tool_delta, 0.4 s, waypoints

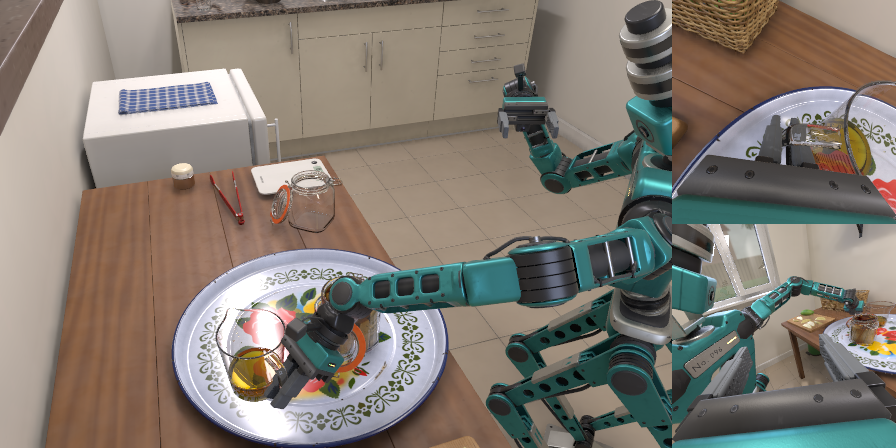R 424 518 1152, -13 7 -99, -99 5 13, 94. L -104 751 620, -60 71 -36, -55 -4 83, 13. Camera 821, -1 55 83, 100 1 0

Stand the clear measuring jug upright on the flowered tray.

R500500500 L499500501500500500523
